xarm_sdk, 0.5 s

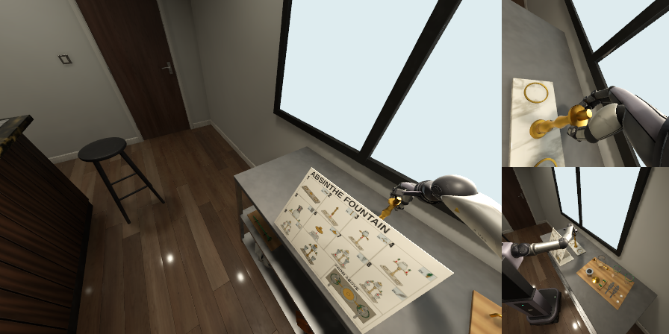R 495 -513 209, 0 0 -100, 92 -40 0, 36, tips 13 14 105, 20 63 106, 6 63 106, -8 34 56. Base. Head 0 41. Camera 135 -4 688, 76 0 -66, 0 -100 0
arm.set_servo_cartesian([495.0, -513.4, 208.6, 179.8, -0.1, 66.5])
arm.set_gripper_position(378)
arm.move_thumb(12.6, 14.2, 104.8)
arm.move_index(19.9, 62.8, 105.6)
arm.move_middle(5.6, 62.5, 105.6)
arm.move_ring(-8.2, 33.9, 55.6)
base.move(0.0, 0.0, 0.0)
head.move(-0.2, 40.9)

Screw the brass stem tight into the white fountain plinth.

arm.set_servo_cartesian([494.5, -513.1, 207.8, 180.1, 0.2, 18.0])
arm.set_gripper_position(179)
arm.move_thumb(18.0, 57.5, 85.8)
arm.move_index(17.2, 39.5, 98.5)
arm.move_middle(4.5, 40.8, 96.4)
arm.move_ring(-8.2, 33.9, 52.3)
base.move(0.2, 0.0, 0.0)
